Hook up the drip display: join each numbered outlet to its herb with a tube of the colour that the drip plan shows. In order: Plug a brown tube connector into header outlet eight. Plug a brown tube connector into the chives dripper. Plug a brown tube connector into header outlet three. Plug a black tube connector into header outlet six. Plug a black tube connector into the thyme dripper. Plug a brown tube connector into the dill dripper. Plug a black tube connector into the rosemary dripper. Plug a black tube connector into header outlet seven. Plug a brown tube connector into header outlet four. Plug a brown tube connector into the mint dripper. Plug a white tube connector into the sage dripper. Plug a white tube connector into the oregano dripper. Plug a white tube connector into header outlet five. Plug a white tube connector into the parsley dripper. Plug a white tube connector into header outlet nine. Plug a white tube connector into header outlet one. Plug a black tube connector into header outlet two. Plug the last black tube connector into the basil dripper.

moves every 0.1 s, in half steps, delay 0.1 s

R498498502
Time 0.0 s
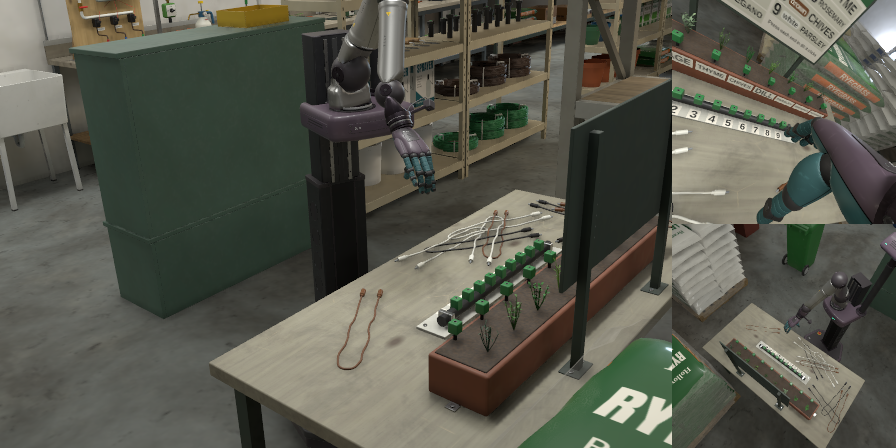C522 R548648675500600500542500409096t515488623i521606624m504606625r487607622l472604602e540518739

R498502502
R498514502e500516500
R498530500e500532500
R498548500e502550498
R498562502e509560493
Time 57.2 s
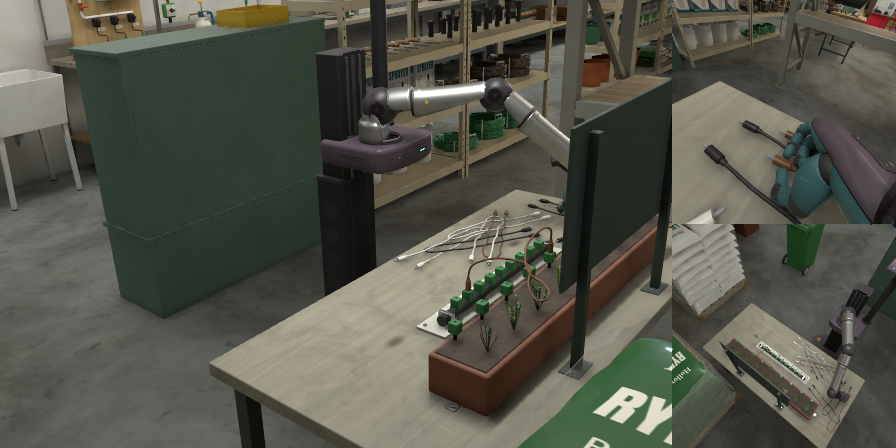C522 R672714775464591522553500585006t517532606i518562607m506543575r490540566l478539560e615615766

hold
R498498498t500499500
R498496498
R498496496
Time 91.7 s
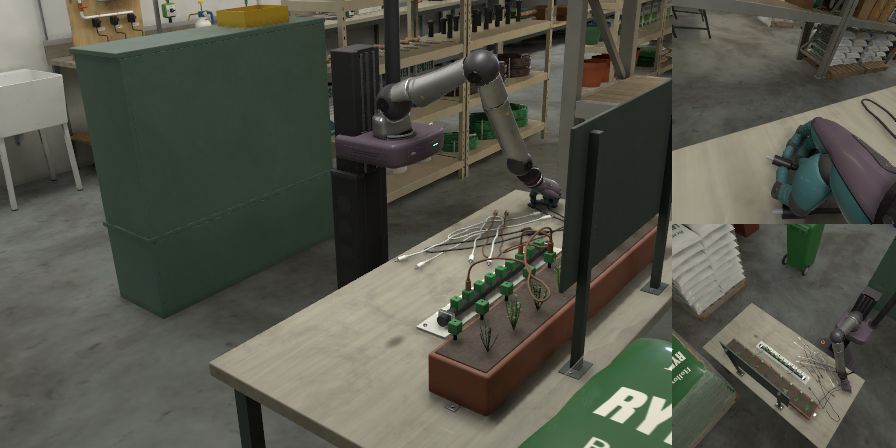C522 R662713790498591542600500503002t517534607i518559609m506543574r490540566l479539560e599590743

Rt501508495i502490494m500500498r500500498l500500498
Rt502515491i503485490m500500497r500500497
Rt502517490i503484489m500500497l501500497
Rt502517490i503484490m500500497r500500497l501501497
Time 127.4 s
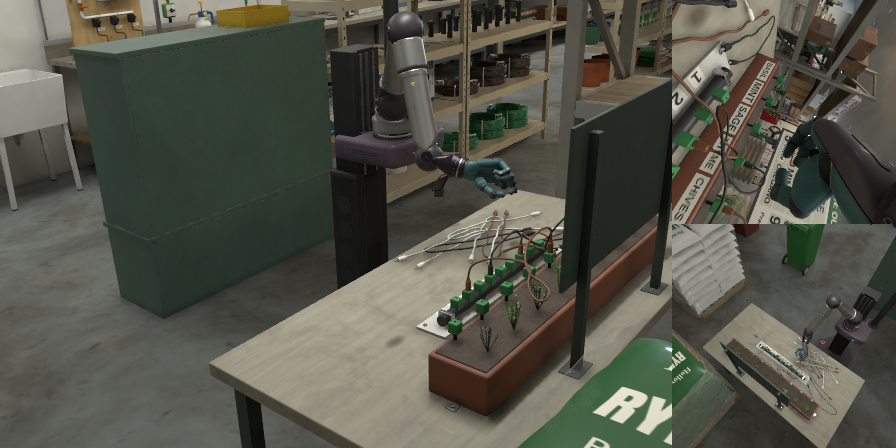C522 R607661678546532417588497548006t518531606i518562608m507543575r490540566l479539559e547562739

B500482500
B499469500
B499457501
B499448501
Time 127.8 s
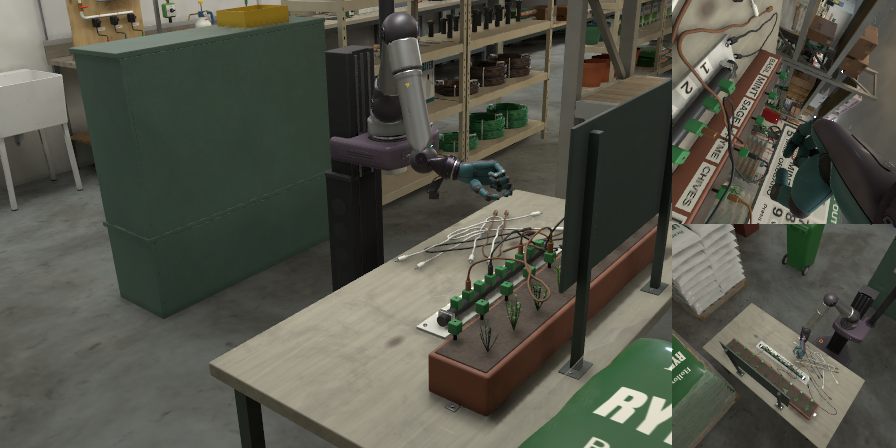C522 R599661670546532417588497548006t518531606i518562608m507543575r490540566l479539559e539562731

B499441500
B499436500
B499434501
B499436501
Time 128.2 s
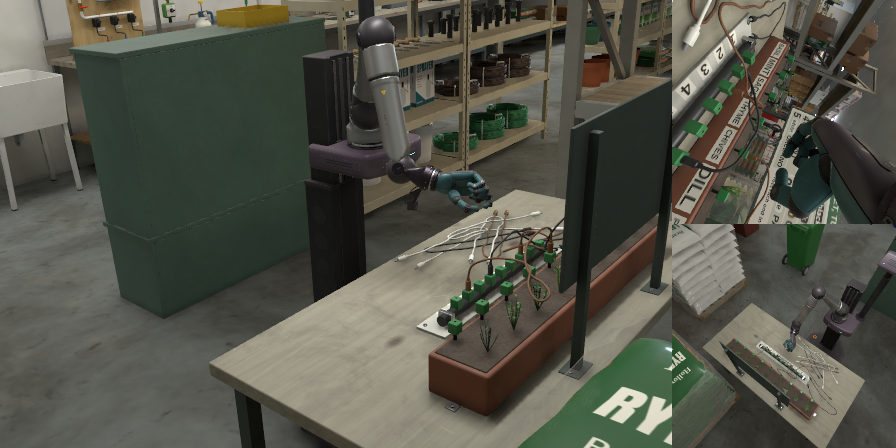C522 R582661650547532418588497548006t518531606i518562608m507543575r490540566l479539559e521562711

B499440500
B499446500
B499454501
B500465501
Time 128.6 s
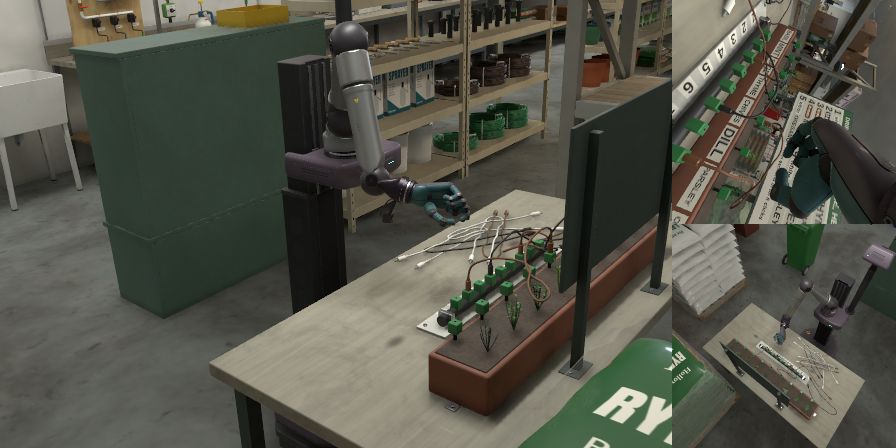C522 R566661633547532418587497548006t518531606i518562608m507543575r490540566l479539559e505562694

B500477500
B500490500
hold
hold
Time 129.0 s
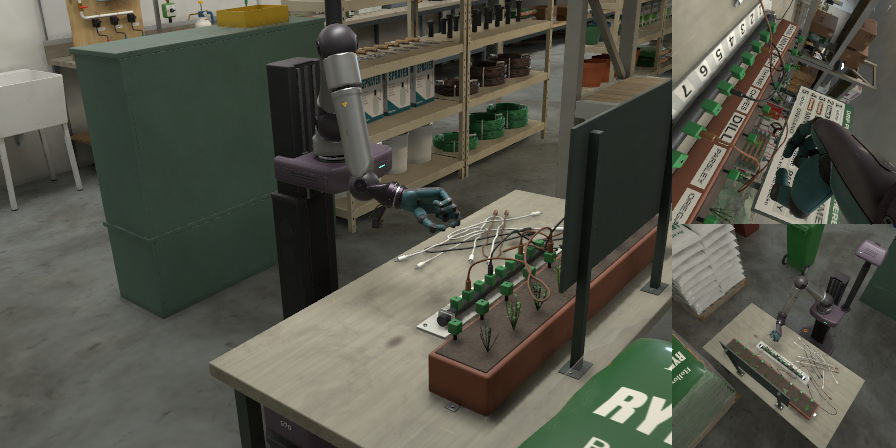C522 R562661628547532418587497549006t518531606i518562608m507543575r490540566l479539559e501562690

R518498522502500502500 B500499500
R539500541508500505500
R565498566517500509500
R578498581529500516500
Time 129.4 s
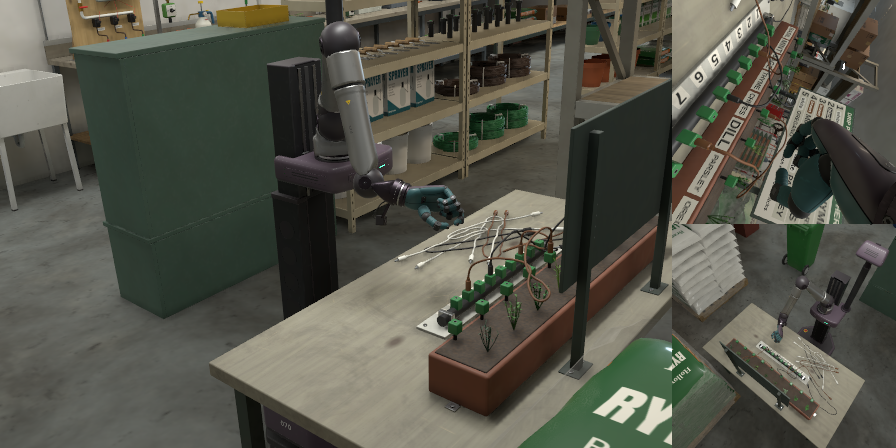C522 R566661632546535419587497548006t518531606i518562608m507543575r490540566l479539559e503561691

R581496583536502521500
R576498579540506523500
R570498572542512524500
R567500568542516522500
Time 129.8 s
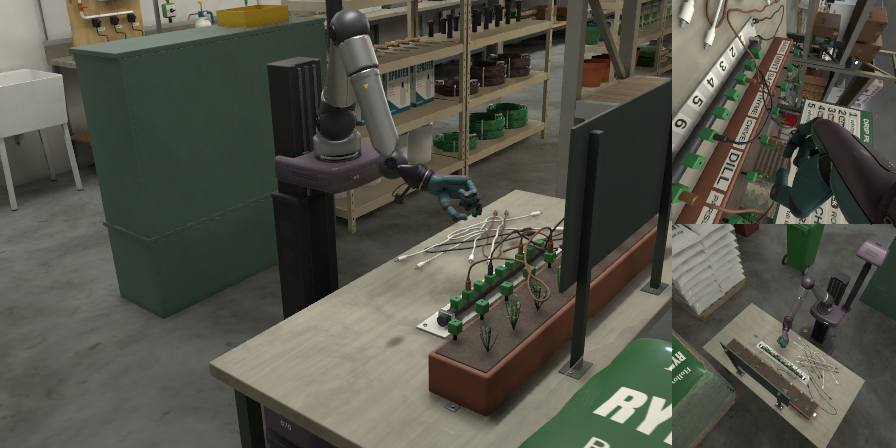C522 R579662645540555427589497546006t518531606i518562608m507543575r490540566l479539559e509554699

R563500565543520520500
R561502563541524517500
R559504561541526517500
R561506561541526515500
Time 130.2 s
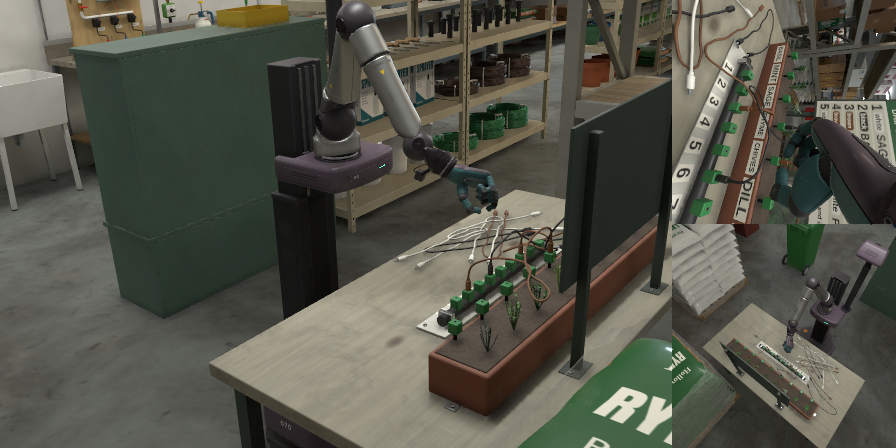C522 R589664655525575439593498535006t518531606i518562608m507543575r490540566l479539559e513550706

R559508561541526513500
R559510561541526511500
R557512559541526509500
R557512557542526507500
